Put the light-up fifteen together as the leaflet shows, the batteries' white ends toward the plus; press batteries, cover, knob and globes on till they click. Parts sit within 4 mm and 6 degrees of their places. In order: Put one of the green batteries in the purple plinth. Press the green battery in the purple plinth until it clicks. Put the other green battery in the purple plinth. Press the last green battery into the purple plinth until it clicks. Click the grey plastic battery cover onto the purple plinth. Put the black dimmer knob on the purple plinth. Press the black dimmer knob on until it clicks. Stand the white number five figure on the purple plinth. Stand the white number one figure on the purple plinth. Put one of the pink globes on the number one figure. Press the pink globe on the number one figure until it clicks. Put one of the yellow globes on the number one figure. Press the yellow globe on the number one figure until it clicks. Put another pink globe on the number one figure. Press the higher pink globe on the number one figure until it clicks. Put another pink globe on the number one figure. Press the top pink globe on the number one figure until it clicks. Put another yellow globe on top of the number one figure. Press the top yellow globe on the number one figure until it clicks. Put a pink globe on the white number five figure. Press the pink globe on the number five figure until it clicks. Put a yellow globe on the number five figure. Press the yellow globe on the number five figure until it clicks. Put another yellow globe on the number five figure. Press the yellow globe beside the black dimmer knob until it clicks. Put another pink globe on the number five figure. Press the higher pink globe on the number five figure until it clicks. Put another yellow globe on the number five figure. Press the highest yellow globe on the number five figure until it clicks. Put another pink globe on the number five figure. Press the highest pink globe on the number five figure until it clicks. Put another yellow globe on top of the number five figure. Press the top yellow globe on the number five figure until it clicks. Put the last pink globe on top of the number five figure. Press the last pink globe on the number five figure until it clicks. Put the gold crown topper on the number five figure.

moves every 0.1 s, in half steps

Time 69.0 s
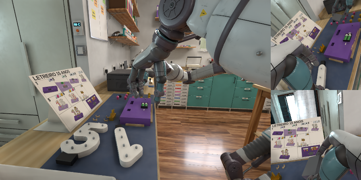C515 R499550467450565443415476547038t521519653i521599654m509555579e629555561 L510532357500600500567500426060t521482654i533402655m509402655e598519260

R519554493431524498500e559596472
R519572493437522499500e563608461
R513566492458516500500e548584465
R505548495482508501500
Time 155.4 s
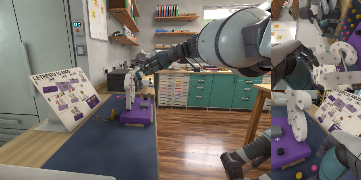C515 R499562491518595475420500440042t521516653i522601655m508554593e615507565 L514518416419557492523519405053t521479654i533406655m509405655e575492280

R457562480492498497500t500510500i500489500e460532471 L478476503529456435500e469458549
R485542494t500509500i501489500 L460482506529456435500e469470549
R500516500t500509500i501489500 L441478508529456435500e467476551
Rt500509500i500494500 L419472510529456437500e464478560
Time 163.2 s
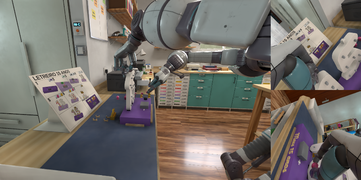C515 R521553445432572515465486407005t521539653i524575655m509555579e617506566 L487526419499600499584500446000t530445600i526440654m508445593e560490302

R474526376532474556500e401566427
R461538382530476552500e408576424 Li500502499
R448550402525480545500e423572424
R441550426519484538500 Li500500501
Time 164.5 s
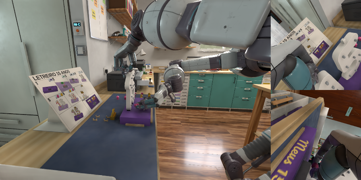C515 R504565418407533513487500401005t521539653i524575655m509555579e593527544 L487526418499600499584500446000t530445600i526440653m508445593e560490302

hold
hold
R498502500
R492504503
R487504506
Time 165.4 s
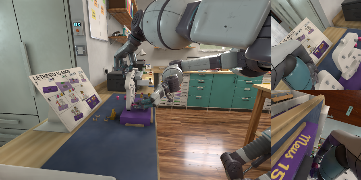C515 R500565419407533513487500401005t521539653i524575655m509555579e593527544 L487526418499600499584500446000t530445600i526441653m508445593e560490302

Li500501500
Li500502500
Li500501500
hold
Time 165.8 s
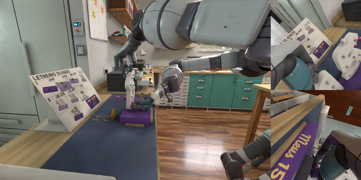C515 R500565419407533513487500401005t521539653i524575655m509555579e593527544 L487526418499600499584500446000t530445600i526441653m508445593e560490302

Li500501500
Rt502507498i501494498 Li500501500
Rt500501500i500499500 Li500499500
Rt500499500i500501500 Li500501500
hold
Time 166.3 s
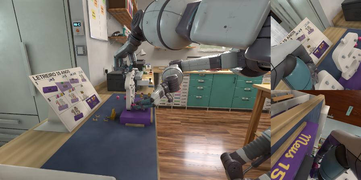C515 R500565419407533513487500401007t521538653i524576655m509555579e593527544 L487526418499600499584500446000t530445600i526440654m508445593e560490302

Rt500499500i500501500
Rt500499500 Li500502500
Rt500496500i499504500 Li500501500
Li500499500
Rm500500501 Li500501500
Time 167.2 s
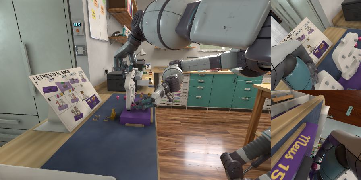C515 R502565419407533513487500401013t521534653i523582655m509553587e593527544 L487526418499600499584500446000t530445600i526441654m508445593e560490302

R527500474m500500503e490506489
R514502468e483510478
R494504473m500500503
R482504484m500500503
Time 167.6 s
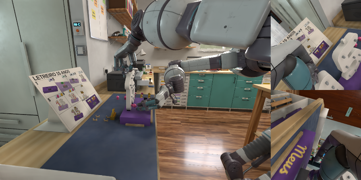C515 R505565414407533513487500401013t521534653i523582655m509553589e590528541 L487526418499600499584500446000t530445600i526440654m508445593e560490302

R479502495
R482498501m500501502
R480500503t501503500m500501502
R480502503
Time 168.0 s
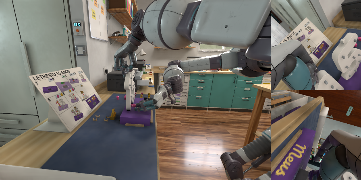C515 R502565413407533513486500401016t522532653i523582655m509554592e589528539 L488525419499600499584501446000t530445600i525438654m508445593e560490302

Rt499504500
R494504501
R518506497t498505500
R529506494t498505499 Li501504499
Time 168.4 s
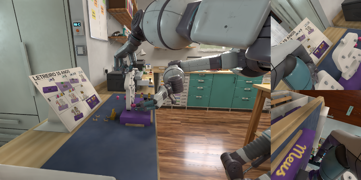C515 R504565413407533514486500401014t521534654i523582655m509554593e590529539 L487526418499600499584500446000t530445600i526440654m508445593e560490302

R522502495 Li500503499
Rt500499500 Li500501500
hold
Li500499500
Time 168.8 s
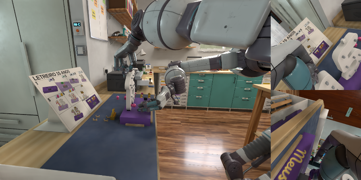C515 R506566412407533513487500401012t521536653i523582655m509554593e590529540 L487526418499600499584500446000t530445600i526441654m508445593e560490302

R501490510497502494500t501497500i500502500e501478508 Li500499500
R508470525492506487500 Li500501500
R513448549486512476500
R519430576478520461500t500499500
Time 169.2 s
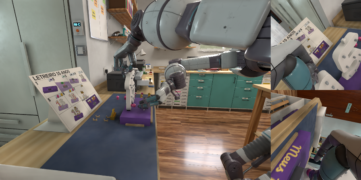C515 R508560418411543515482496402015t522533653i523583655m509554593e592523544 L487526418499600500584500446000t530445600i526440654m508445593e560490302

R520426598471526450500e554408565
R522446612465530440500e568412569 Li500501500
R521470618465532436500 Li500500501
R521484618462532435500
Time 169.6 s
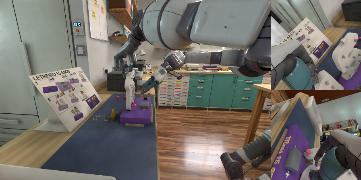C515 R513550437434573516462486409016t521533653i523584655m509554593e606506559 L487526418499600500584500446000t530445600i526440654m508445593e560491302

R519492621462534435500
R517496621462534435500e578478550
R517510621463532437500e573492542 Li500500501
R519532619466530442500e568512535
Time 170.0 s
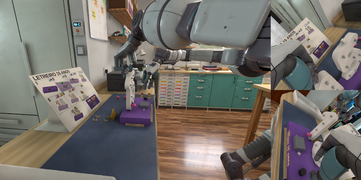C515 R520551465482598500432488427016t521533653i523584655m509554593e623502569 L487526418499600500584500446000t530445600i526440653m508445593e560491302

R517558609473524451500e554526527
R515576589479518463500e543530520
R511586561486512474500e530532514
R504574532494506487500e515524506 Li500502499
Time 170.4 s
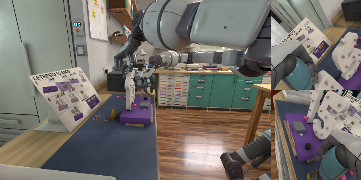C515 R525565484509598484421497439016t521533653i523584655m509554593e633508574 L487526419499600499584500446000t530445600i526440654m508445593e560490302

R504564512e504520501 Li500501500
R500546502e500514500
R500528500500502500500
Li500501500
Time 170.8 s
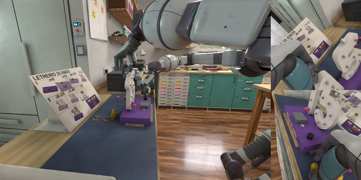C515 R525576485511598483420498440016t521533653i523584655m509554593e633511574 L487526418499600499584500446000t530445600i526440654m508445593e560490302

hold
Li500501500
hold
hold
Rt500502500i500498500
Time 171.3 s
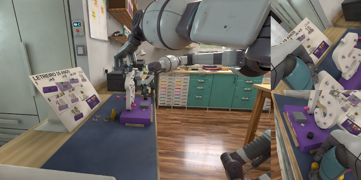C515 R525576485511598483420498440016t521533653i523584655m509554593e633512574 L487526418499600499584500446000t530445600i526441654m508445593e560490302

Rt500505500i500494500
Rt500505500
Rt500505500i500494500
Rt500504500i501494500
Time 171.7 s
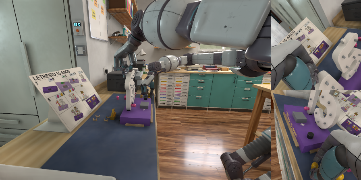C515 R525576485511598483420498440008t522538653i523577655m509554593e633512574 L487526418499600499584500446000t530445600i526441654m508445593e560490302

Rt500504500i501494500
Rt500502499i501497499
Rt501506498i501493498m500500497
Rt501511496i502490496m500499496
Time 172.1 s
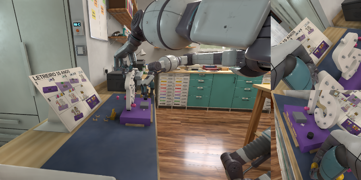C515 R525576485511598483420498440006t522539653i524575655m509554592e633512574 L487526418499600499584500446000t530445600i526441654m508445593e560490302

Rt501512496i501489496
Rt501512497i502488496m500500496
R500488500m500500496
R500474498i502489497m500500496
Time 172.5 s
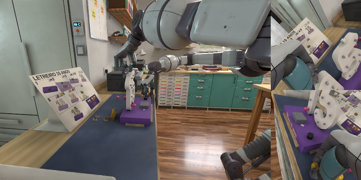C515 R525574485511598483420498440005t521539653i524575655m509554587e633511574 L487526418499600499584500446000t530445600i526441654m508445593e560490302

R498450488505496507500m500500496
R496428472510492515500
R492416443519486532500t502512497m500500496e481464493
R490418415529480546500e466462485
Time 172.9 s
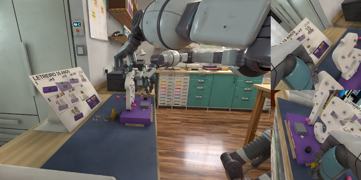C515 R523559477495600493426492434005t521539653i524575655m509554582e631507573 L487526419499600499584500446000t530445600i526441654m508445593e560490302

R490440398534474558500m500500497e459474482
R489468394537472561500
R489492396537472561500m500501498
R488502399535472562500
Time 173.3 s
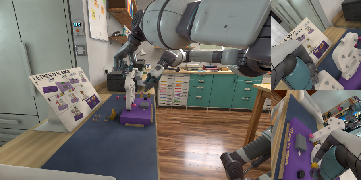C515 R519552456452587515446484417005t521539653i524575655m509554580e620504568 L487526418499600499584500446000t530445600i526441654m508445593e560490302

R488508401535470564500e438542460
R488510401536470566500m500501499e437554454
R485510397536470566500e434562447
R481512396537472563500e433566443
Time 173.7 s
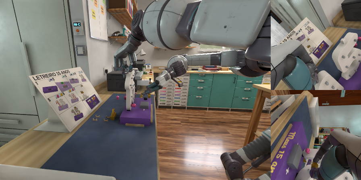C515 R514552434416550519472489405005t521539653i524575655m509555579e606514558 L487526418499600499584500446000t530445600i526440654m508445593e560490302

R472512399532474558500e436564436
R461510409527478551500e443552437
R461510441519486532500
R467506478508494515500
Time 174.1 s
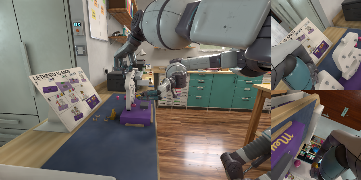C515 R506552418403520513486500401005t521539653i524575655m509555579e594524545 L487526418499600499584500446000t530445600i526441654m508445593e560490302

R480506501
hold
hold
Rt503512497i501489497
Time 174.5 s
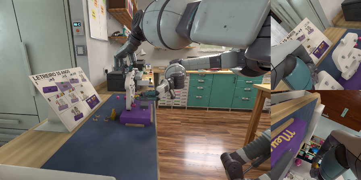C515 R504553419403520513487500401005t521539653i524575655m509555579e594525545 L487526419499600499584500446000t530445600i526440654m508445593e560490302

hold
hold
R494502499500504502500
R488502498501508504500
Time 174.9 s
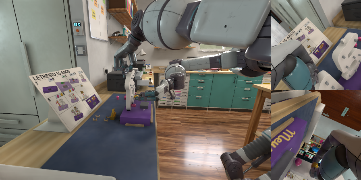C515 R503553418403519515485500401005t522540653i524575655m509555579e593525544 L487526419499600499584500446000t530445600i526440654m508445593e560490302

R482502499501506504500
R482500503
R488500502
hold
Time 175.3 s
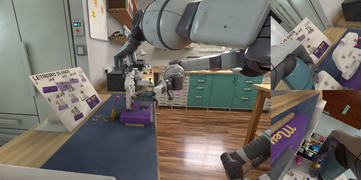C515 R500553419403517517483500401005t522540653i524575655m509555579e592527543 L487526418499600499584500446000t530445600i526440654m508445593e560490302

hold
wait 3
Rt501506499i501494499
Rt500501500i500499500
Rt500499500i500501500
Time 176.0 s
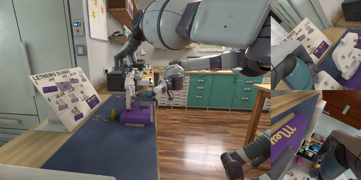C515 R500553419403517517483500401007t522538653i524576655m509555578e592527543 L487526418499600499584500446000t530445600i526440654m508445593e560490302

hold
Rt500499500i500501500
Ri500501500 Li500501500
Rt500495500i499505500m500500501
Ri499506499m500500502
Ri500504500m500499509 Li500501500
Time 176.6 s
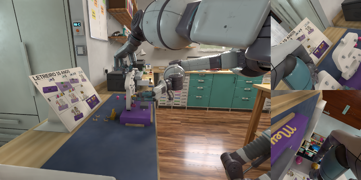C515 R500553419403517517483500401014t522534653i523580655m509555579e592527543 L487526418499600499584500446000t530446600i526440654m508445593e560490302

Rt499500500i500502500m500499506
R508500499m500497506
R522500499m500500506
R529500488t500501500m500500506e495498495
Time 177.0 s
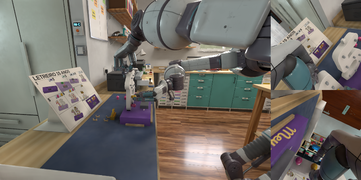C515 R502553418403517517483500401014t521534653i523582655m509553588e592527543 L487526418499600499584500446000t530445600i526441654m508445593e560490302

R524500468m500502505
R509502462m500501503
R490502475
R479500491
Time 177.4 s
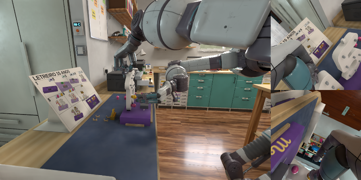C515 R504553412403517517483500401014t521534653i523582655m509554593e589528539 L487526418499600499584500446000t530445600i526440654m508445593e560490302

R476498501
R477500505 L502500502i500502499
R475500506 Li501503499
R476502503 Li501504499
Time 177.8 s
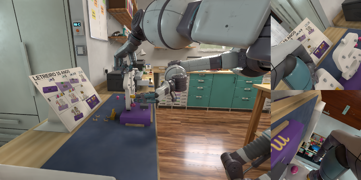C515 R503553412403517517482500402015t521533653i523582655m509554593e588528538 L487525418499600499584501446000t530445600i525433656m508445593e560490302

Li501508498
R492504503 Li501509497
R518506501t500503500e507500507 Li502510497
R530506498t500503499e507498509 Li501509497
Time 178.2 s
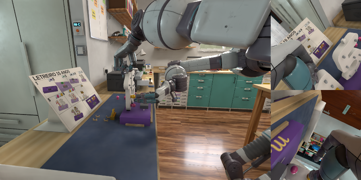C515 R504553412403517518482500402015t521534654i523582655m509554593e588528538 L487526418499600499584500446000t530445600i525438654m508445593e560490302

Re505498505 Li501507498
R508498501t500500499 Li500501500
Rt500499501 Li500499500
R500500500t500499501
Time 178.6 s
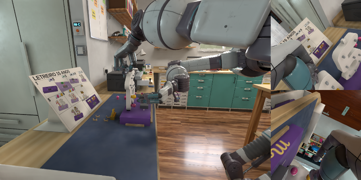C515 R507553412403517517483500401013t521535653i523582655m509554593e589528538 L487525418499600499584500446000t530445600i526440654m508445593e560490302

hold
Li500499500
R500500498
hold
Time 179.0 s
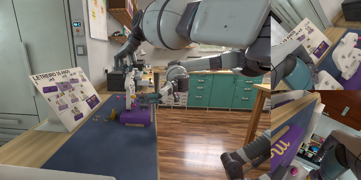C515 R506553412403517517483500401014t521534654i523582655m509554593e589528538 L487526418499600499584500446000t530446600i526441654m508445593e560490302

Li499498501
hold
hold
R514500524495504493500t500498500i500501500 Li500501500
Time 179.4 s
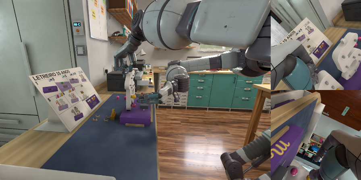C515 R507554412403518517483500401014t521534654i523582655m509555593e589528538 L487526418499600499584500446000t530446600i526439654m508445593e560490302

R526502553490508483500
R538504585484512472500e558480571
R548504610479514463500e579464584
R546502623474518459500e594454594
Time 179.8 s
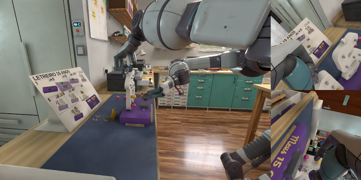C515 R516555432411541521473492404016t521533654i523583655m509555593e600524552 L487526418499600500584500446000t530445600i526440654m508445593e560490302

R538500628473520455500
R528498629471520452500
R520496630471520450500e607438570
R510494628470522448500e597440557
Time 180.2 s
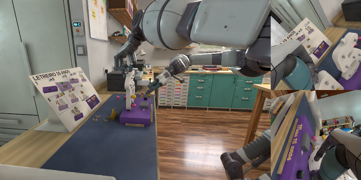C515 R523556459434572521455484412016t521532654i523583655m509555593e623513569 L487526418499600500584500446000t530445600i526440654m508445593e560490302

R499494623470522448500e583448543
R481494612468522448500e556456526
R460494603468522448500e524472511 Li500501500
R443498597468522448500e496500499
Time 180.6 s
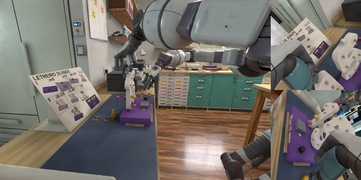C515 R519556482468594509436485424016t521532654i523583655m509555593e635505575 L488526418499600500584500446000t530445600i526439654m508445593e560490302

R423508598466524444500
R409522596466524444500
R404540580471520452500
R413558559479516465500
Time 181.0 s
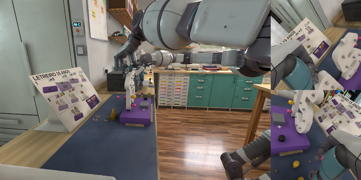C515 R502563500505599487422496437016t521532654i523583655m509555593e624509570 L487526419499600499584500446000t530446600i526440654m508445593e560490302

R444566532487510480500
R476564514e478522485
R496550503
R502532500502502502500
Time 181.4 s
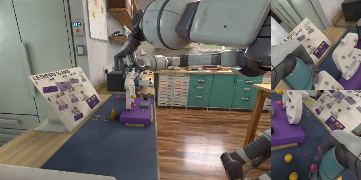C515 R497574503510598483420498440016t521532654i523583655m509555593e617514566 L487525418499600499584500446000t530446600i526440654m508445593e560490302

R502520500
hold
hold
hold
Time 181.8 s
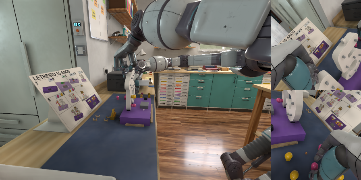C515 R497576503510598483420498440016t521532654i523583655m509555593e617515566 L487526418499600499584500446000t530446600i526440654m508445593e560490302

R502500500
hold
R502500500
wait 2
Rt500502500i500498500
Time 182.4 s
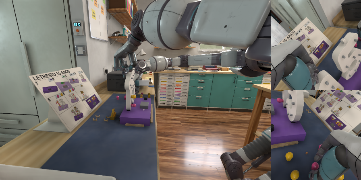C515 R498576503510598483420498440016t521532654i523583655m509555593e618515566 L487526418499600499584500446000t530446600i526440654m508445593e560490302

Rt500506500i500495500
Rt500507500i500494500
Rt500506500i501494500
Rt500506500i501494500
